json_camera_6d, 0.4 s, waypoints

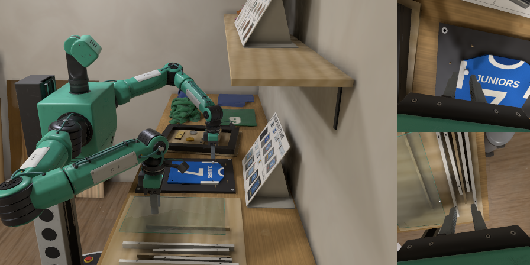R -130 224 1167, 0 93 37, -5 37 -93, 30. L 68 107 1845, 0 93 36, -3 36 -93, 25. Base. Camera 831, -1 -93 -36
{"right": {"position": [-0.130, 0.224, 1.167], "rotation": [0.999, 0.017, -0.046, -0.049, 0.370, -0.928], "gripper": 0.030}, "left": {"position": [0.068, 0.107, 1.845], "rotation": [0.999, 0.009, -0.031, -0.032, 0.362, -0.931], "gripper": 0.025}, "base": [0.000, 0.000, 0.000]}

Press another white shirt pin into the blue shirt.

{"right": {"position": [-0.131, 0.224, 1.167], "rotation": [0.999, 0.016, -0.046, -0.049, 0.369, -0.928], "gripper": 0.030}, "left": {"position": [0.061, 0.059, 1.894], "rotation": [0.998, 0.016, -0.053, -0.055, 0.363, -0.930], "gripper": 0.032}, "base": [0.000, 0.000, 0.000]}
